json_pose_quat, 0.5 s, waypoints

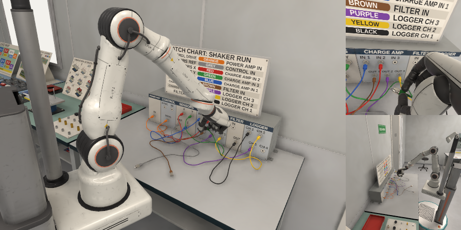R 613 107 143, 5 42 -91, 99 -10 1, 0, tips 25 53 154, 26 80 156, 9 64 89, -14 61 80, -31 59 72. Base. Camera -153 -669 705, 54 74 -41, 82 -58 3
{"arm": {"position": [0.613, 0.107, 0.143], "rotation": [0.139, -0.724, -0.655, -0.163], "gripper": 0.000, "thumb": [0.025, 0.053, 0.154], "index": [0.026, 0.080, 0.156], "middle": [0.009, 0.064, 0.089], "ring": [-0.014, 0.061, 0.080], "little": [-0.031, 0.059, 0.072]}, "base": [0.000, 0.000, 0.000]}

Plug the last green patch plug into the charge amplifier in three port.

{"arm": {"position": [0.639, 0.113, 0.141], "rotation": [0.106, -0.897, -0.382, -0.195], "thumb": [0.027, 0.069, 0.146], "index": [0.028, 0.065, 0.148], "ring": [-0.014, 0.061, 0.079], "little": [-0.030, 0.059, 0.073]}}
